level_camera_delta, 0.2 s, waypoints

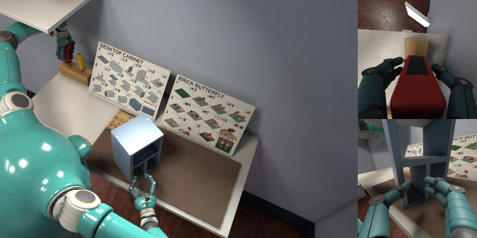R -8 1178 516, -24 1 97, 97 -1 24, 30, tips 0 -24 145, 12 23 146, -12 23 146. L -466 1137 1202, 0 100 0, 40 0 92, 57, tips 0 38 145, 12 -37 147, -12 -37 147. Base. Camera 1284, 11 80 58, 99 -13 0

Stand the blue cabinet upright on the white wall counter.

R500500500t500500499i500501500m500501500 L500495500500500500499t500500500i500500500m500500500 B500500500
